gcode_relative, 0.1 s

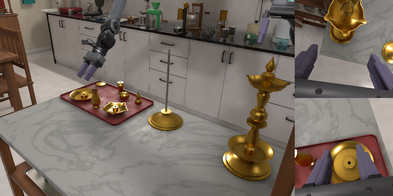R 573 -384 115, 73 0 -68, 1 -100 0, 45. L 415 370 368, 41 4 -91, 8 -100 -1, 94. Base. Camera 1177 525 524, -68 -58 -44, -65 76 1

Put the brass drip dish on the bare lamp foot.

T1 G91 G1 X1.9 Y-1.4 Z-16.5
